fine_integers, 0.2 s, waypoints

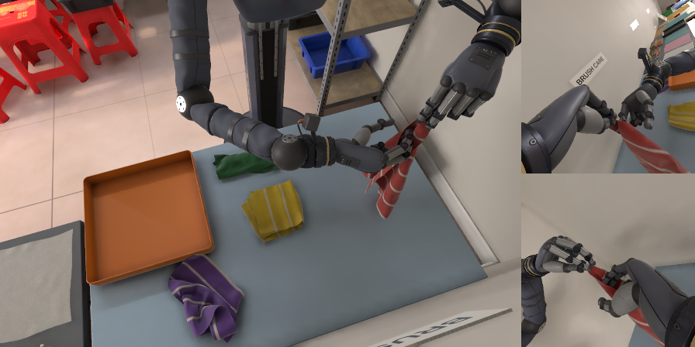R 564 84 337, -38 92 0, 92 38 0, 27, tips 15 26 124, 24 67 125, 6 68 125, -10 40 66, -22 39 60. L 590 104 399, 25 -35 -90, -53 73 -43, 0, tips 14 -39 125, 23 -46 124, 5 -47 126, -10 -43 56, -22 -42 50. Base. Camera 829 -262 847, -44 10 -89, 28 96 -3
56355,8433,33707,-9168,-13660,-9173,2713,1495,2556,12421,2376,6743,12525,645,6797,12529,-973,4018,6606,-2157,3936,5955,59008,10381,39867,-9034,28035,-6319,0,1396,-3941,12526,2286,-4630,12434,479,-4732,12583,-992,-4294,5593,-2167,-4174,5048,0,0,0

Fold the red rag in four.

56365,8421,33719,-9170,-13664,-9176,2698,1509,2538,12423,2379,6751,12528,644,6731,12512,-978,3998,6670,-2142,3945,5955,59008,10385,39877,-9026,28035,-6321,0,1634,-5830,11780,2151,-4222,12232,532,-3998,12119,-1022,-4244,5622,-2128,-4176,5042,0,-1,-3
